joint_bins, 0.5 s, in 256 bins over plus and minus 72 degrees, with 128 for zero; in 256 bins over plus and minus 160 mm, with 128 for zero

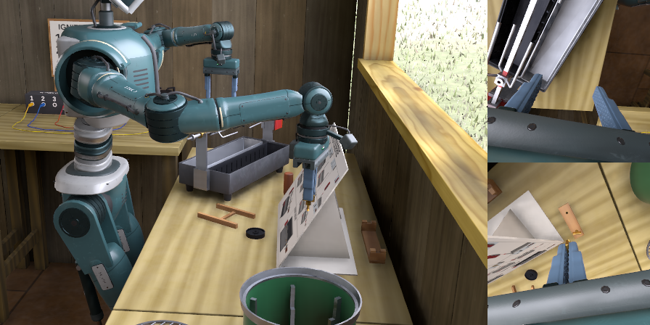R joints 81 49 -71 64 -101 98 32, 560 -403 221, 0 0 -100, -33 -95 0, 4. L joints 133 92 -121 130 -83 101 119, 303 370 264, 0 0 -100, -99 17 0, 76. Torso joints 494. Base. Camera 475 -1688 705, -4 95 -31, 100 5 2

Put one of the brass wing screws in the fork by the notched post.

128 128 128 128 128 128 128 0 128 128 128 128 128 128 128 176 128 92 186 128
